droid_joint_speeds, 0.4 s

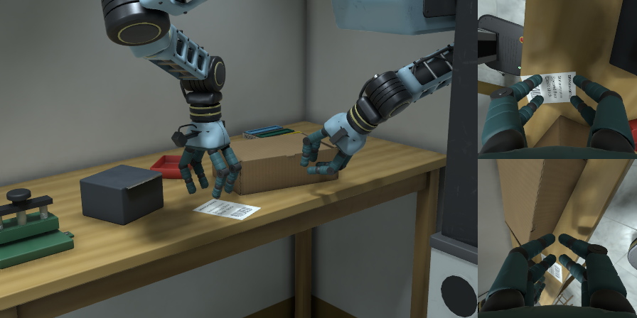R joints 29 45 -89 115 -17 -57 -98, 388 -86 872, 67 23 -71, -67 -23 -71, 4, tips 19 -11 131, 19 9 131, -19 10 131, -19 -10 131. L joints 63 30 -100 82 70 -65 -105, 448 129 852, -3 -1 -100, 96 29 -3, 44, tips 18 30 131, 19 -30 131, -19 -30 131, -19 29 131. Torso joints 842. Base. Camera -599 816 1274, 78 -56 -28, -59 -81 -2

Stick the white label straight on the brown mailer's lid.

[0.00, 0.00, 0.00, 0.00, -0.01, 0.00, 0.00, 0.96, 0.000, 0.000, 0.000, 0.000, 0.000, 0.000, 0.000, 0.000, 0.000, 0.000, 0.000, 0.000, -0.11, -0.50, 0.24, -1.11, 0.58, -0.26, -0.65, 0.60, 0.000, 0.000, 0.000, 0.000, 0.000, 0.000, 0.000, 0.000, 0.000, 0.000, 0.000, 0.000, 0.000, 0.000, 0.000, 0.000]
